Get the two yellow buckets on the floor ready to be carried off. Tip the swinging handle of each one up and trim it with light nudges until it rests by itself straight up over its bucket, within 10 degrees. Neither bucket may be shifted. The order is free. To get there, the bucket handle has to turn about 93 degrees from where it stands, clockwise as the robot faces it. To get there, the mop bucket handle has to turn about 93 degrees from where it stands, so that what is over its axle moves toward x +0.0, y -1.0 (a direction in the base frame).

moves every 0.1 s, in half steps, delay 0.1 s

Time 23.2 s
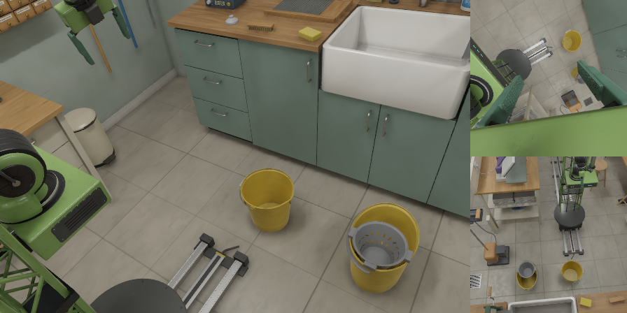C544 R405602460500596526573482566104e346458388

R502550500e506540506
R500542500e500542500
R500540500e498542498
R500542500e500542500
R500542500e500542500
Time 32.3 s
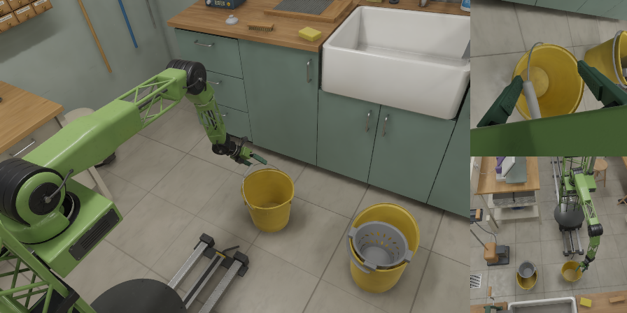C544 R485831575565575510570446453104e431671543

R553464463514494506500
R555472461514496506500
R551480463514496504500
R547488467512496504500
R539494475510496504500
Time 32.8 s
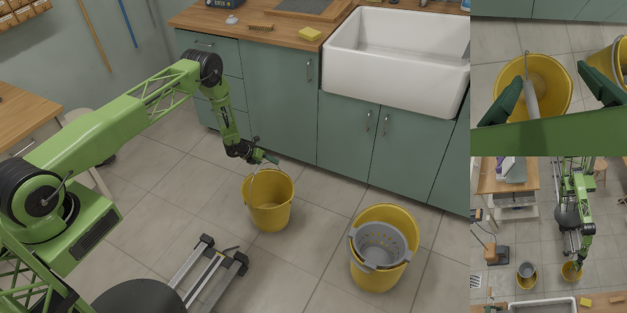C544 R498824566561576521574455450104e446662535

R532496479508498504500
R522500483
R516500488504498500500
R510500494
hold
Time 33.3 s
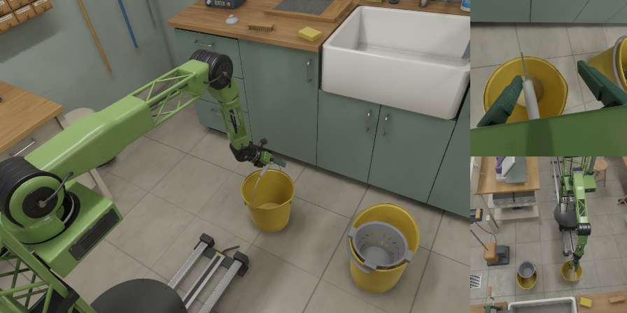C544 R505823562559576527576459450104e456661528

R500500502
hold
R498498500
R494490500
R488478500498502500500
R476458495496502498500
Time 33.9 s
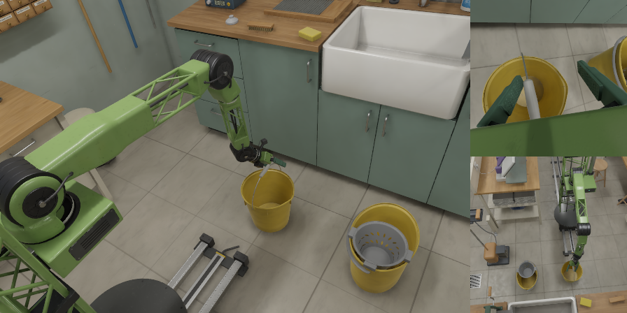C544 R504822562559576527576459450104e455658529

R464440487492502498500
R457422479490502496500
R453416473488504496500
R459428475490504498500
R469444479492504498500
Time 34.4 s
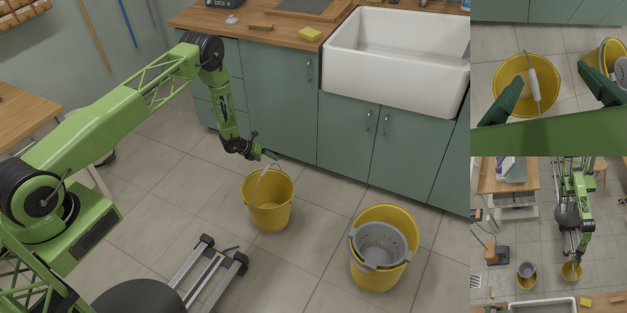C544 R494803557561576520574453451104e447638534

R482466484494502498500
R488478492
R496490496
R498496498
R500500498498500500500
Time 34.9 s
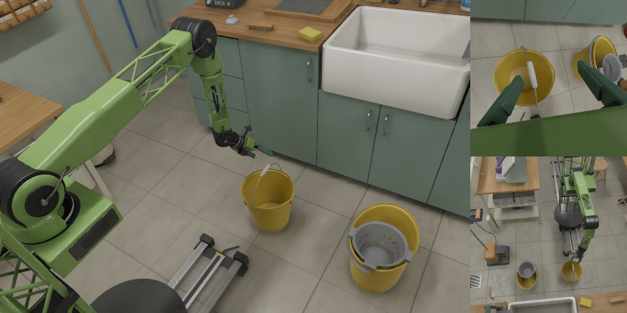C544 R490796554562576517573451452104e445633535

hold
hold
hold
B502500497
B509500486
B519500472
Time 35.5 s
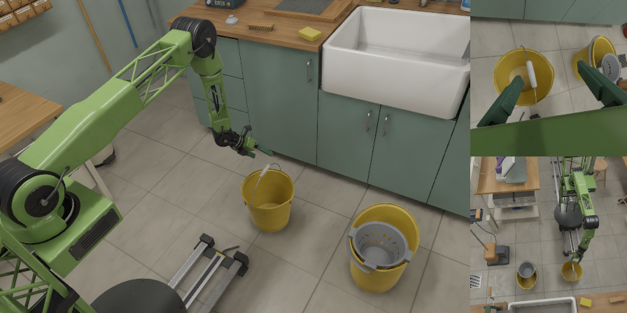C544 R491796553563576516572451452104e448632534

B530501457
B538502446
B543503436
B546505430
B547508427
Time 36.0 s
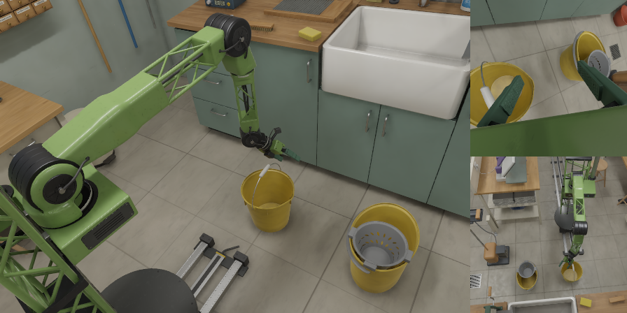C544 R532796537564576504562451439104e489632526

B546511428
B542512432
B536512439
B529512449
B521510461
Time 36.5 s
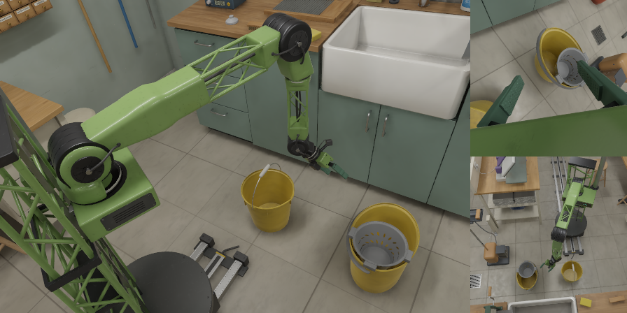C544 R575796507563577488545451425104e528632508

B513506475
hold
hold
hold
hold
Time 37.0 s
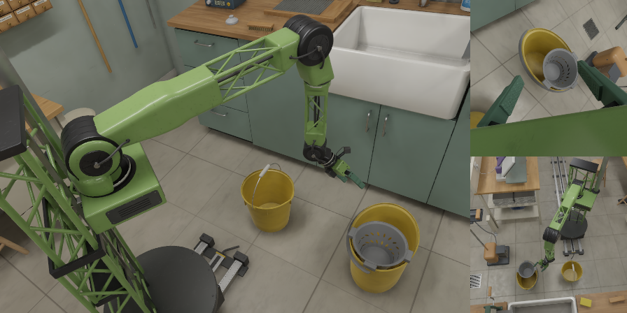C544 R582796499562576484540451423104e534632504

hold
hold
R500510498498498500500
R500524496496494500500
R500546494492486500500
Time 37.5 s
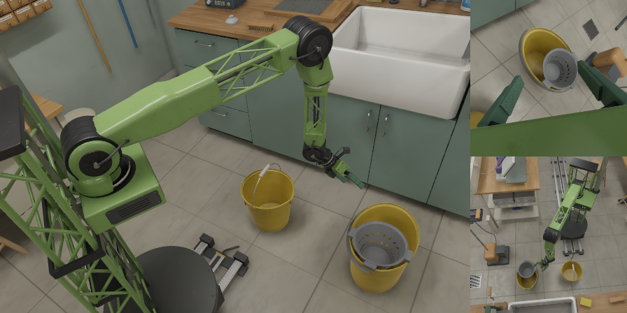C544 R582799498563576484542450424104e535635504

R502566492488480500500
R500588490486476500500
R500598488484472498500
R498600488484470498500
R500594488484472498500
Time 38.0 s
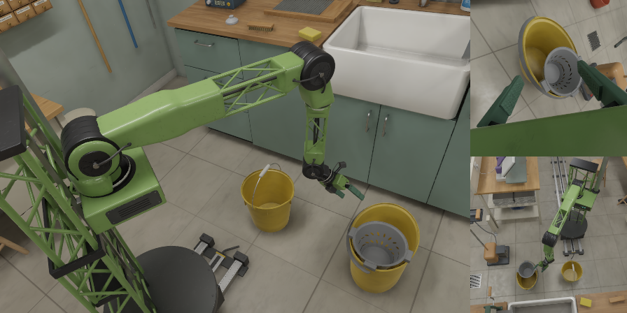C544 R583819496566574488555441441104e537653501

R500576492486478498500
R498558494490484498500
R498536496494488500500
R498522498498492500500
R500510500
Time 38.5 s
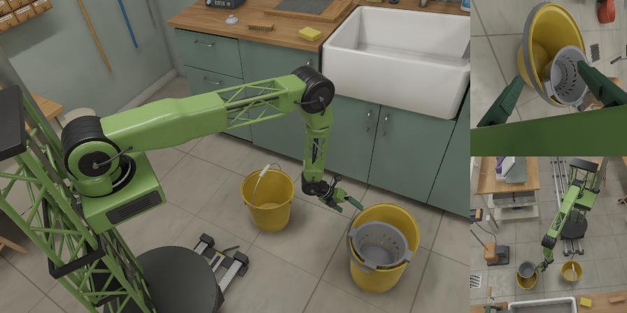C544 R582835494568573492563436457104e537674497

hold
hold
hold
R506510504
R514522510
R524540517
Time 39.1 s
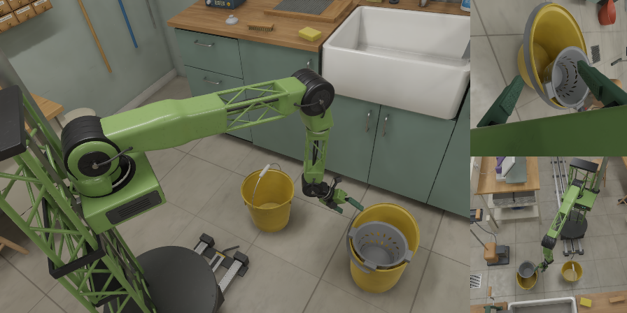C544 R584838495568573492564436457104e536677497

R537554525
R547568531498500500500
R551576533
R549574525
R544566511
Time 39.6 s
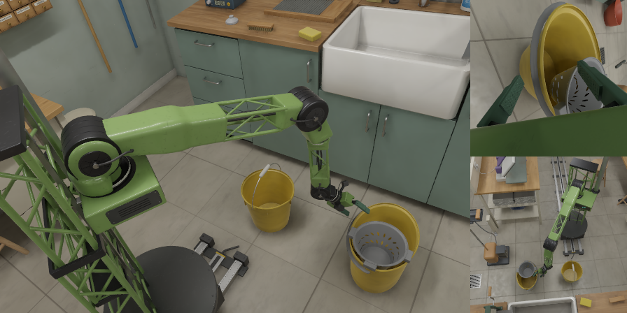C544 R594854502568573491564435458104e533692498

R536544495
R528524485
R520500486
R514484490
R510470494
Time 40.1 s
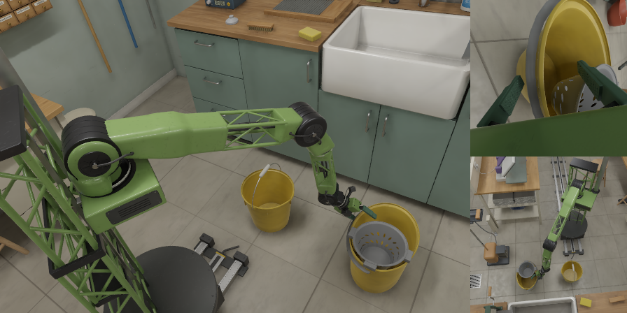C544 R602861500568573492564435458104e531703493

R504466496
R500464498
R500460500
R502456500
R504454498
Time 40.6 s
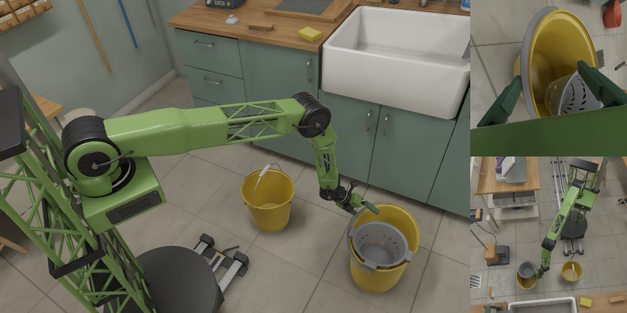C544 R603851500568573492564435458104e534692493

R512446494
R518438488500500502500
R528434481502500502500
R533436477504498502500
R539442473508496502500
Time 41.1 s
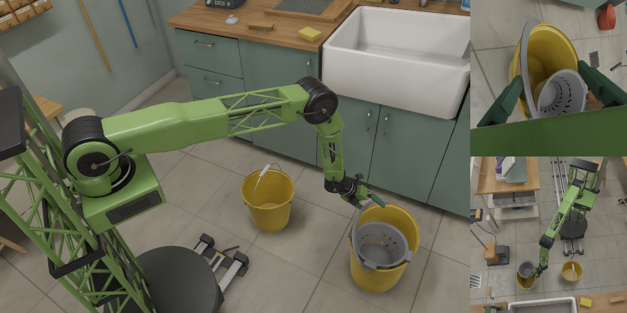C544 R608835496567574493565437457104e540676489

R547446469510494504500
R549456465512494504500
R553462463512494504500
R553474463512494504500
R551480465512496504500
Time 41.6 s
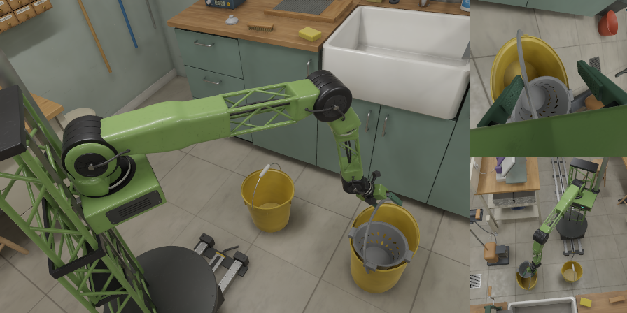C544 R622823487565576505569444455104e546665474

R543488469510496504500
R533492475508496502500
R526498481506498500500
R518500488504498502500
R510500494
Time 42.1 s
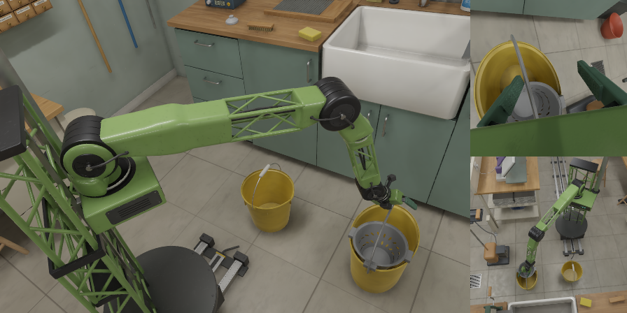C544 R631822481563577511572448453104e549666464

hold
hold
hold
R494490500
R486478498
R472458495
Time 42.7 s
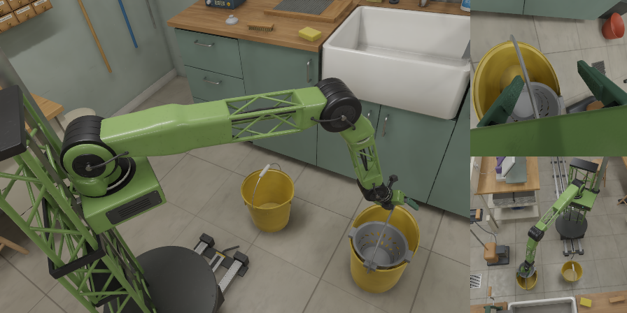C544 R630820481563577512572449453104e549663464

R460442489
R449424479
R441418471
R437418467
R441422467500500500500
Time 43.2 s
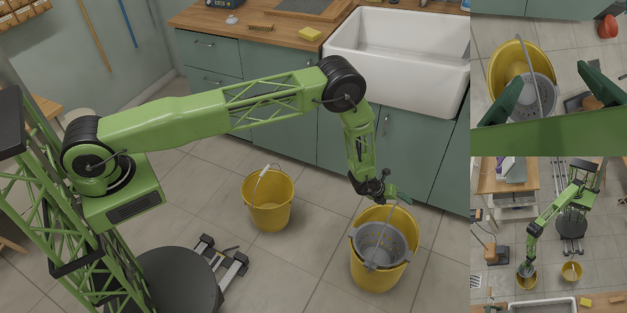C544 R617802476563577512571448453104e550639461

R451436471
R463452477
R476470485
R488482490
R494492496
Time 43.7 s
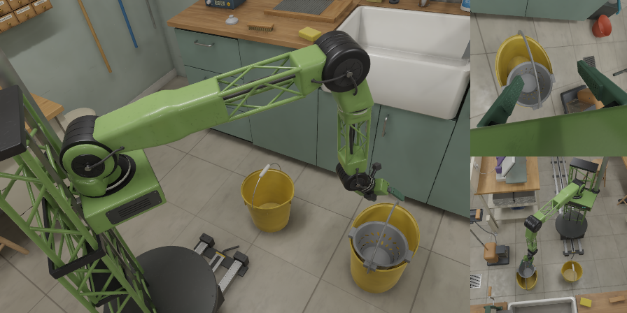C544 R607788469563577512571448453104e549625458

R498496498
hold
hold
hold
hold
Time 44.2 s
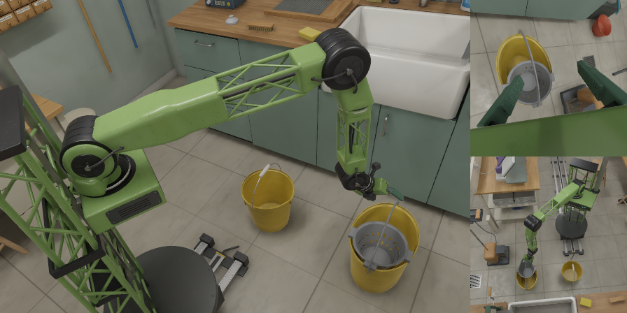C544 R607788469563577512571448453104e549625458

hold
hold
hold
hold
hold
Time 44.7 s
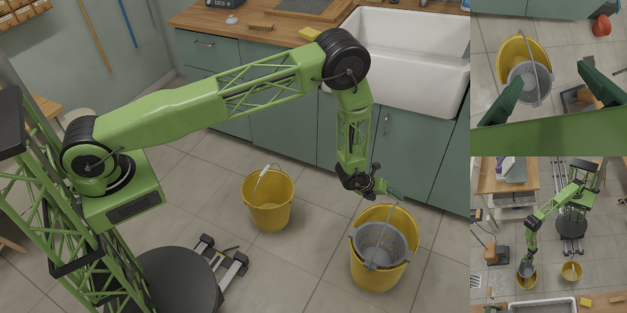C544 R607788469563577512572448453104e549625458

done
